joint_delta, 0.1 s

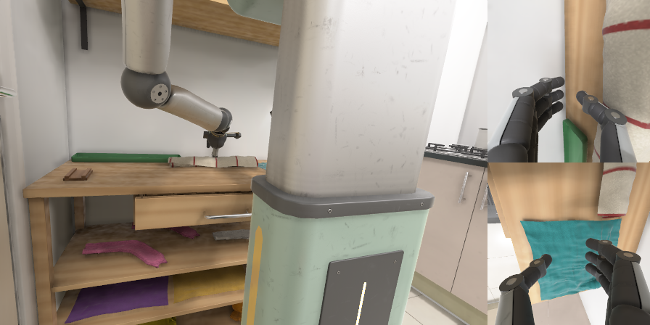R joints -6 1 -1 120 15 -100 -17, 461 -249 917, 24 3 -97, 97 7 24, 53, tips 0 -37 145, 23 35 147, 0 34 147, -23 35 147. L joints 22 7 -56 75 26 -42 29, 660 -14 865, 81 -11 -58, -57 7 -82, 19, tips 0 21 146, 23 -16 146, 0 -16 147, -23 -15 146. Torso joints 864. Base. Camera -362 238 1014, 92 -36 -19, -35 -93 8

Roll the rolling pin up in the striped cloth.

R500500500500500500500501t500500500i500500500m500500500r500500499 L500500500500499500500500t500499500i500500500m500500500r500500500 B500500500
